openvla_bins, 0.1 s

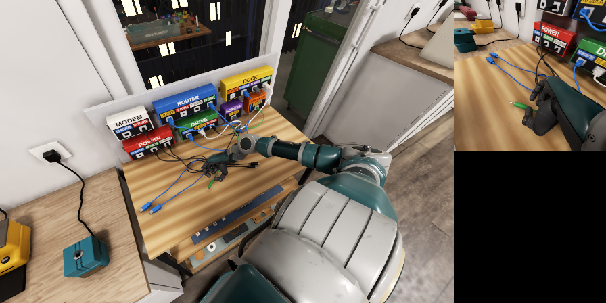R -60 111 746, -22 88 42, -88 -36 29, 6, tips 18 32 107, 18 62 108, 6 43 74, -10 40 66, -21 39 60. Base. Head -46 52. Camera 672, 0 -62 -79

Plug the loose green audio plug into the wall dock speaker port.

128 129 130 129 128 128 15 128 128 128 128 128 128 128 128 128 128 128 128 128 128 128 128 128 128 128 128
